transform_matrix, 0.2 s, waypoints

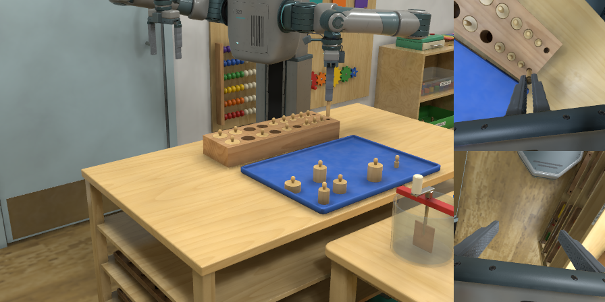R 511 -109 1017, 0 0 -100, 0 100 0, 128. L 329 513 912, 0 0 -100, -85 -53 1, 11. Base. Camera 1993 1497 1432, -70 -62 -35, -66 76 -1
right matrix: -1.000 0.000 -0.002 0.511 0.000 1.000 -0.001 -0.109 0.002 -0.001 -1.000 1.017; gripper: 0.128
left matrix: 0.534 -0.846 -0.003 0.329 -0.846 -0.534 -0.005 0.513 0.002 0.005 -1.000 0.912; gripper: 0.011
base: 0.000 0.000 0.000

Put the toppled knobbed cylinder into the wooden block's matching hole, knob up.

right matrix: -1.000 0.000 -0.001 0.511 0.000 1.000 0.000 -0.109 0.001 0.000 -1.000 1.017
left matrix: 0.527 -0.850 0.002 0.329 -0.850 -0.527 -0.003 0.514 0.004 0.000 -1.000 0.893; gripper: 0.000
base: 0.000 0.000 -0.001
